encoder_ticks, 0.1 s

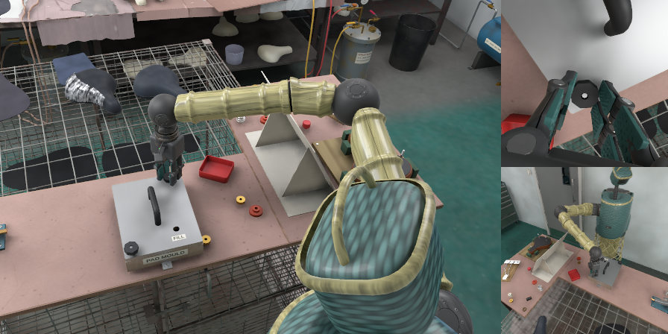R joints 111 20 67 86 -69 -77 -66, 810 17 955, 0 0 -100, 82 58 0, 31. Torso joints 567. Base. Camera -99 324 1906, 61 -39 -69, -48 -87 7
3313,2279,2810,3028,1268,1174,1298,31,567,0,0,2048

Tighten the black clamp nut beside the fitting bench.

3335,2271,2777,3028,1294,1196,1584,22,567,0,0,2048
